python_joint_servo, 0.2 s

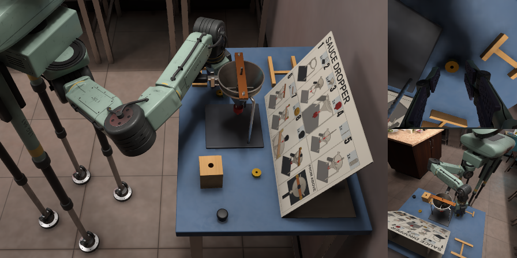R joints 31 106 -78 120 104 -84 34, 592 250 916, 10 15 -98, -83 55 0, 45. Torso joints 604. Base. Camera 934 -579 1859, -29 54 -79, 90 44 -3
arm.servo_j([0.541, 1.854, -1.356, 2.086, 1.818, -1.459, 0.601])
arm.gripper.move(0.045)
torso.move(0.604)
base.move(0.000, 0.000, 0.000)

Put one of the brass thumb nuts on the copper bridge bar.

arm.servo_j([0.540, 1.840, -1.374, 2.096, 1.796, -1.448, 0.607])
